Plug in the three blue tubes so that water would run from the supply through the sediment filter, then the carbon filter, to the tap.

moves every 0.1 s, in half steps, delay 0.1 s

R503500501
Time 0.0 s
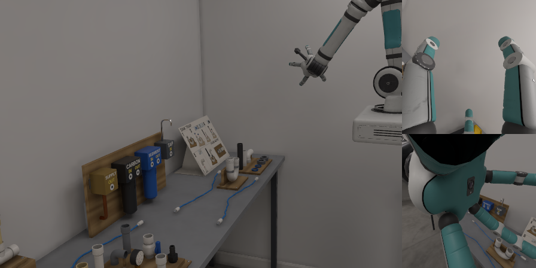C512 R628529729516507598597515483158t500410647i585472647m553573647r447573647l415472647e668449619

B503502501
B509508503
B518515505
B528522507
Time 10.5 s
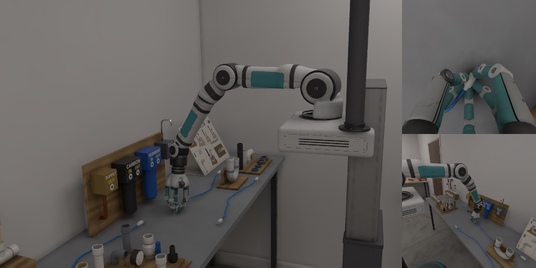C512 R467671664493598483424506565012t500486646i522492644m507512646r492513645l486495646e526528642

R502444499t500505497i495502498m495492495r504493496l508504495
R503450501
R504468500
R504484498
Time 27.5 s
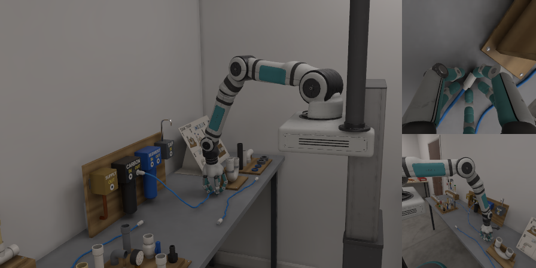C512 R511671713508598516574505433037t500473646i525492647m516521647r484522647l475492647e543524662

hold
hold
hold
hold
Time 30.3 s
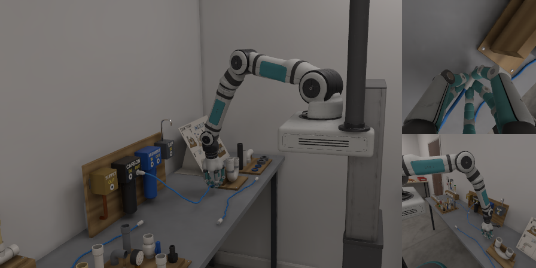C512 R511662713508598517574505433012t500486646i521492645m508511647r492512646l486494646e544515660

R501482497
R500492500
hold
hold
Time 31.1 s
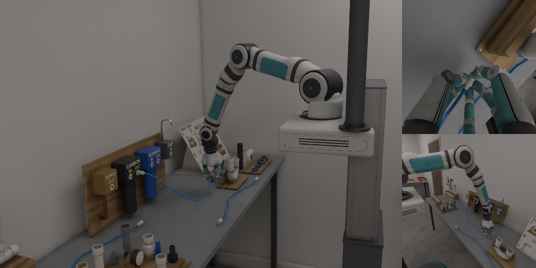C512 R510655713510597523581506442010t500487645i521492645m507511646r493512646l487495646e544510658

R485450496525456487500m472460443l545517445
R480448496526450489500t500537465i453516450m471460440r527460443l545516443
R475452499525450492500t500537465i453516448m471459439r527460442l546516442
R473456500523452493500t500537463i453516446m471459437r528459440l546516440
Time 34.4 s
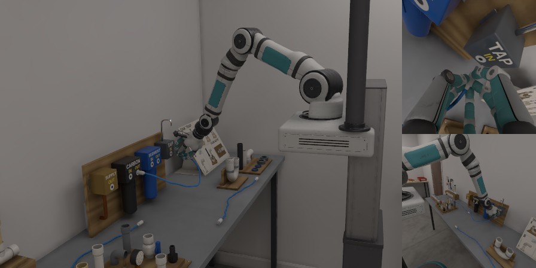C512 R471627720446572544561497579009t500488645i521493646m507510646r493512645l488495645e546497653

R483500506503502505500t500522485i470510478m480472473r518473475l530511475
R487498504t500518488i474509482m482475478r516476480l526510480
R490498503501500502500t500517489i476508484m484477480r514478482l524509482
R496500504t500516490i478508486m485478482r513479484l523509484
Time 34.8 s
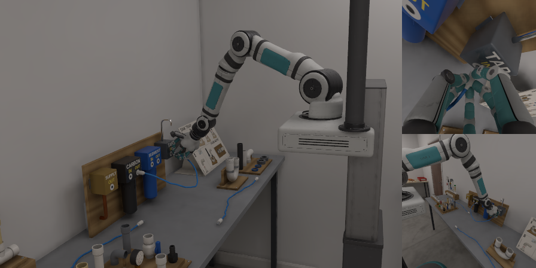C512 R468628721445570545562498579010t500487645i521492646m507510646r493512646l488495646e544500653

R500502504i479508487m485479483r513480485l522509485
R502502504t500515491i480507487m486480484r512481485l521509485
R500504504i481507488m486481485r512481486
R496502504t500514492r512482486l520508486
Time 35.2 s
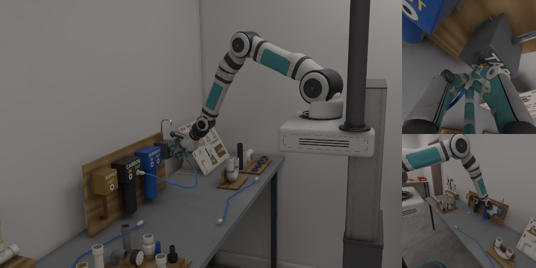C512 R468628722444570545561498579011t500487646i521492646m507511646r493512646l487494646e544501653

R493498504i482507489m487481485
R493498504
Rm487482486
Rr512482487
Rm488482486l520508487
hold
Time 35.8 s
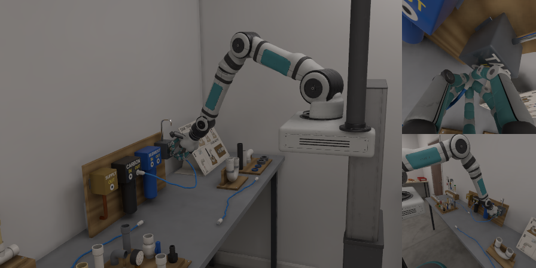C512 R467628722444570545561498579011t500487646i521493645m507511646r492512646l487495646e544501653

hold
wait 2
R493496504503498505500
R491494504505498511500
R491490504507496514500
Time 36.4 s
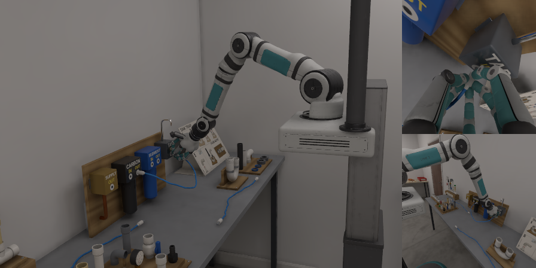C512 R467628722442567546561499579011t500487645i521493645m507511646r492512646l486495646e544501653

R488486504510494520500
R487486506513492527500
R486486507514490533500
R486488507515490535500
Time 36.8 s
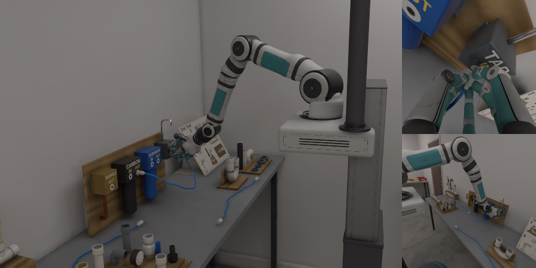C512 R467628721430554547557503582011t500488645i513496641m506511646r491512646l486495646e545505657

R483492511517490534500t500513492i492502495
R483492511517488534500t500510494i499500500m491486490r510486490l516506490
R481492512515488535500t500505497i505498503m495491494r507491494l511504494
R480490510513490531500t500504498i507498505m496493496r505494496l508504496
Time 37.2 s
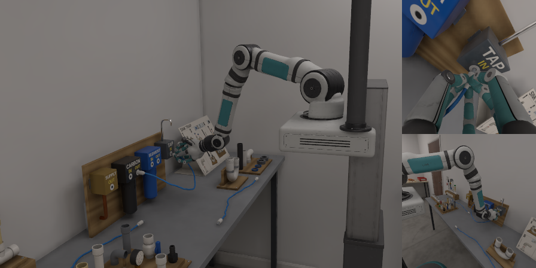C512 R468629722417532545550507587011t500487646i511496640m506510646r491511646l486494646e546516662

R479486508513492527500
R479486508511494521500t500506497i501500501m495492495r507492495l511505495
R490496503507496514500t500507496i498501499m494491494r507490494l512505493
R500496500t500508496i496501498m492490493r507490494l512505493
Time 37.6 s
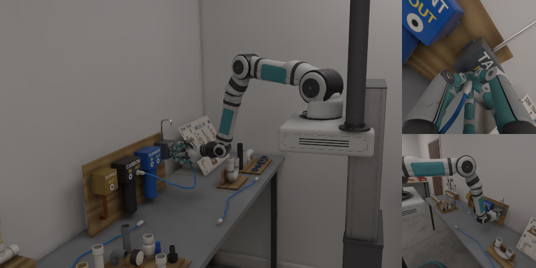C512 R464628723411517543545508589011t500486646i515495643m508510646r493512646l486494646e546523665

Rt500509495i496501498m491489492r507489493l513505492
R502494499501500502500t500510494i496501497m491488491r507488492l514506491
Rt500511494i496501497m490487490r508487491l515506491
Ri495502497m489486489r508486490l516507490
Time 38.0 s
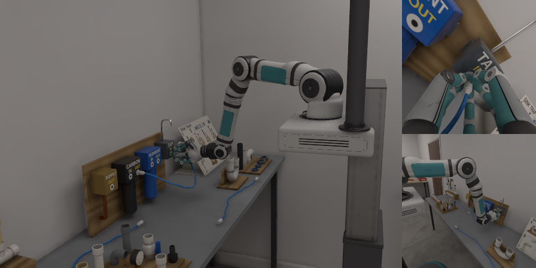C512 R465627723411515543545508589011t500486646i512496641m508509646r493512646l487494646e546524665

Rt500512493i495502497r509485489l517507489
Rt500513493i494502497m487485488r510484489l518507489
Rt500514492i493503496m487484487r510483488l519508487
hold
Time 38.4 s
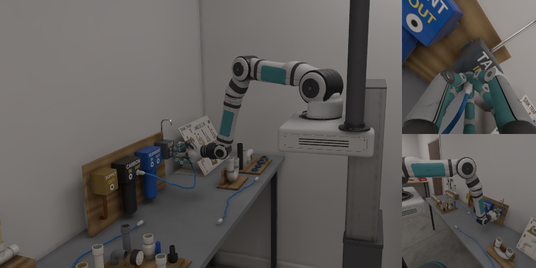C512 R465627723411515543545508589010t500486646i512495641m508509646r494511645l487495646e546524665

Rt500516491i491504494m485482485r511482486l521508486
Rt500516490i490504494m485481484r512481485l522509485
Rt500517490i489504493m484480483r512480485l523509484
Rt500518489i488504492m484479482r513479483l524509483
Rm483479481l525509482
R499496498499502498500t500519488i487505491m482478480r514477482l526510481
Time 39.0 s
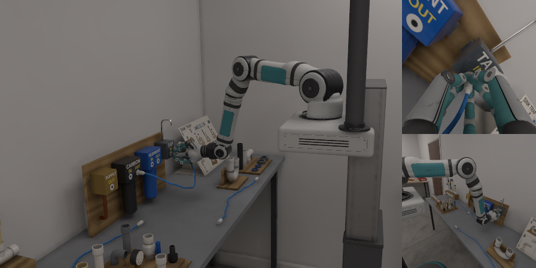C512 R465627723411515543545508589010t500487646i512496641m508509646r494511645l487495646e546524665

R494496501498504496500t500520487i486505490m482477479r515477481l527510480
R487496504t500521486i485506489m481476478r515476479l527510479
R479496508i484506488m481476476r515475478l528511477
R472496512t500522485i483506487m480475475r516474477l529511476
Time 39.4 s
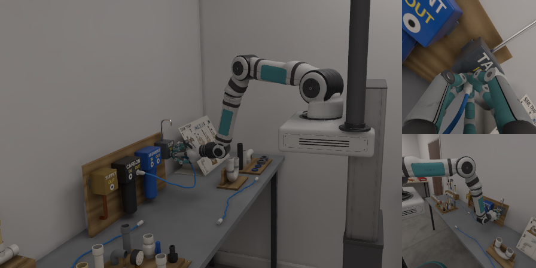C512 R463627724412517544546508588009t500487646i511496640m508509646r494511645l488495646e545524664

R470496513
R465496515t500523484i482506487m479474474r517473475l531511475
R463496516t500523484i481507486m479473473r517472474l532511474
Rt500524483i480507485m478472471r518471473l532512472
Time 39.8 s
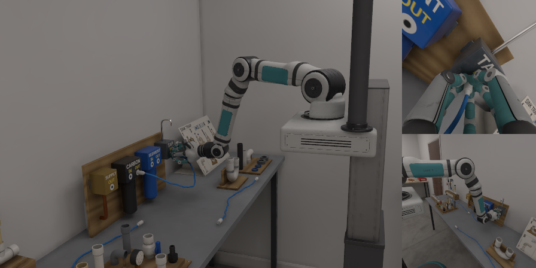C512 R462627724412517544546508588009t500488645i511496640m508509646r495511645l488495645e545525663

Ri479507484r518471471l533512471
Rt500525482i479507483m478471469r519470470l534512470
Rt500526481i478508482m477470468l535512469
R472494512501500497500t500524483i479507484m479472471r518471472l532511472
R487494506498500492500t500512492i490504495m487484486r510483486l519507486
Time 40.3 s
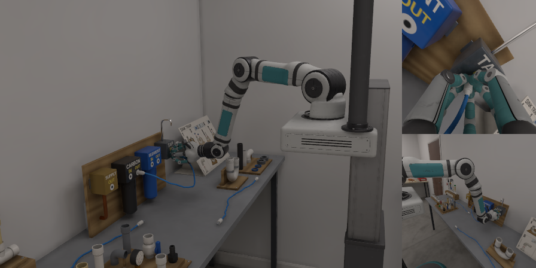C512 R462627724412517544546508588009t500488645i511496640m508509645r495512645l488495645e545525663

R498494501496500491500t500496500i504499504m500501498r498499498l500501498
Rt500490502i511497506m506509501r492507501l491498501
R499496498t500489502i512496507m506510502r492507502l490498501
R504496496t500488504i510497505m507511503r492507502l490498502
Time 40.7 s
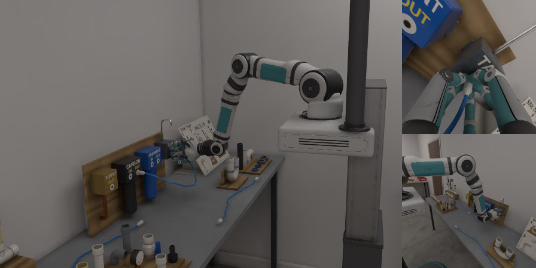C512 R462627724413522544546508588017t500485644i515495643m510512644r490515645l483494646e545521663

R511496495t500489503i510497504m506509502r497503501l493498501
R518498491i509497504m502504501l499499500
R522500491t500499500i507498503m499499500r501499500l502500500
R521500492t500504500i499500500m498497500
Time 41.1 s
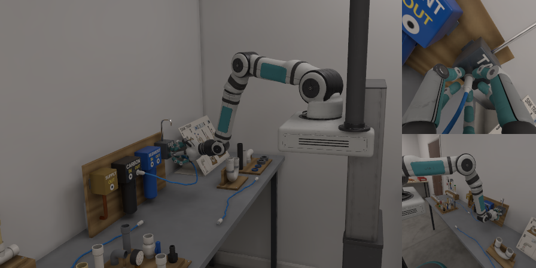C512 R465627723413522544547508588037t500472647i525492648m515522647r486519647l476492647e546519664

R514500493t500504499i496501498
Rt500503499
hold
R502498499
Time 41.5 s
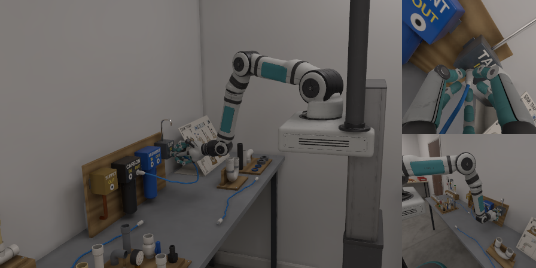C512 R467627722413522544547508588031t500477646i522493647m513519647r486518647l478493647e547519664

hold
Rl501501499
hold
R504498498
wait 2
Ri499501500m499498500r501499500l500500501
Rt500504500i495502500m497495500r503496500l503501501
Rl504501500
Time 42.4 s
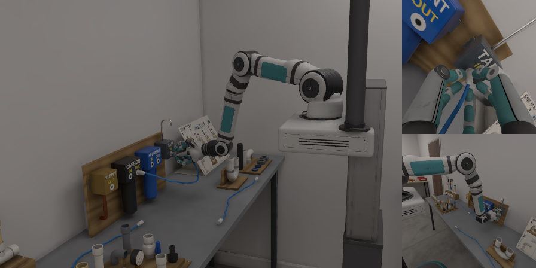C512 R467627722413522544547508588028t500478646i521493647m513517647r487517647l479493647e547519664

Rt500504501i495502500m496495500r503496500l505502500
Rt500504501i495502500m496495500r504496500l505502500
Rt500505500i495502500m496495500r504496500l505501500
Rt500506500i494501500m496495500r504495500l505502500
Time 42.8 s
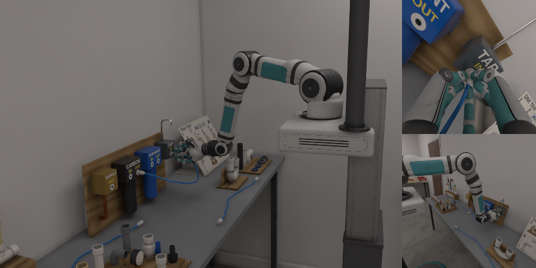C512 R467627722413522544547508588015t500483647i515495647m508512647r491513647l485495647e547519664

Rt500506499i494502499m497496499r503495499l506502499
Rt500501499i499500499m499499498r503495499l501500499
Rt500518489i477507484m485479483r514480484l523507484
Rt500533474i458513459m473463458r525465459l541513460
Rt500535472i456514455m472462454r526464454l542514457
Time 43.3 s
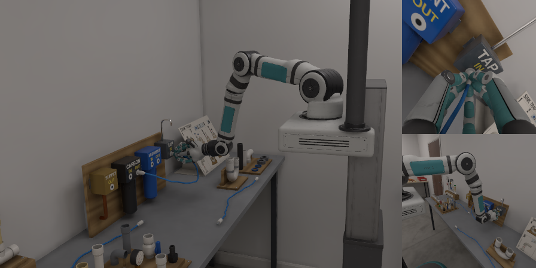C512 R467627722413522544547508588008t500486647i512496647m507509647r494508646l490497645e547519664

Rt500532474i459513458m474464457r524468459l539512460
R492502502i461513460l539513459
R487502504i460513459m475465457r525467457l540513458
R477502507t500529475i460514458m475465456r526467456l541514457
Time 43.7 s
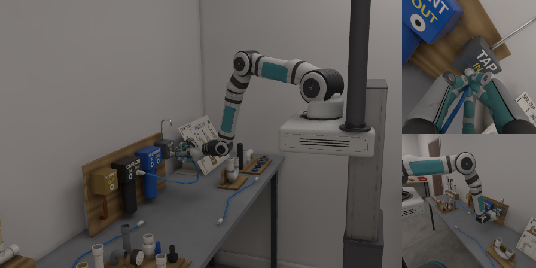C512 R468627722413522544547508588001t500491644i509497645m505507645r494506645l490496645e547519664

R468502512t500530475i459514457m475464455r526466455l541514456
R464502513t500530473i459514455m474464453r526466453l542514454
R459502516t500531473i458514454m474464452r527465452l542514453
R458502519t500531472i458514453m474463451r527465451l543515452
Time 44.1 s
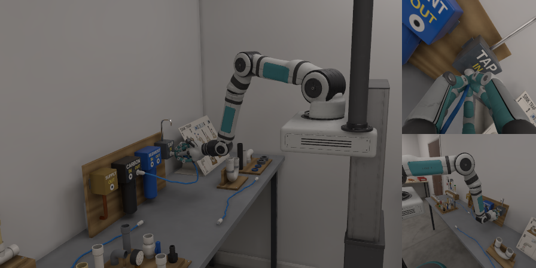C512 R467627722413521544547508588002t500491644i509497645m505507645r494507645l490496645e546521664

Rt500532471i457514451m474463449r527464449l543515450
Ri457514450m473462448r527464448l544515449
Rt500533470i456515449m473462447r528464447l544515448
R459502516t500533469i456515448m473462446r528463446l544515447
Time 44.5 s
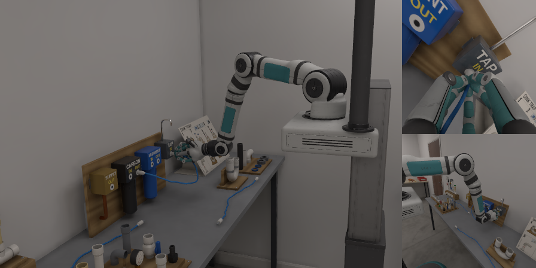C512 R467627722413521544547508588002t500491644i509497645m505507645r494507646l490496645e546521664

R469500513t500530473i459514455m474464453r526465453l542514454
R481500507t500526480i463512465m477468463r524469463l538513464
R495498503499500498500t500521485i468511474m480472472r520474472l532511473
R505498497500500500500t500517489i473509480m483476479r517478479l527510479
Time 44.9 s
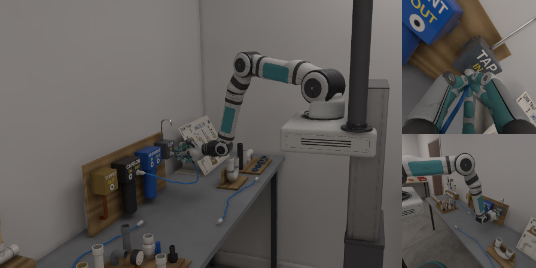C512 R467627722413521544547508588002t500491644i509496645m505507645r494507646l490496646e547520664

R506496495t500515490i476508482m485479481r516480481l524509481
Rt500514491i478508484m486481483r515482483l522509484
R504496496t500512493i481507487m488483486r513484486l519508487
Rt500509495i484506490m490486489r511487489l516506490
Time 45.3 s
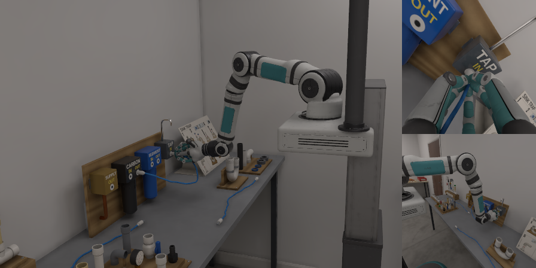C512 R467627722413520544547508588002t500491645i510496646m505507646r493507646l490496646e547519664

R504496498500500500500l516507489 B500500500
hold
hold
Rl517506489
hold
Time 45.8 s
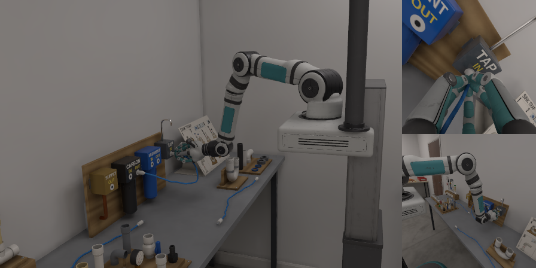C512 R467627722413520544547508588002t500491645i510496646m504507646r494507646l490496646e547519664

Rt500506495i488504492m493490491r508490491l513505491
Rt500495499i500500497m501501497r500501497l500501497
Rt500485501i512496500m509512500r493511500l489497500
Rt500484502i515496502m511514501r491513501l486496501
Rt500487502r491513502l485496502
Rt500495501r495507501l488497501
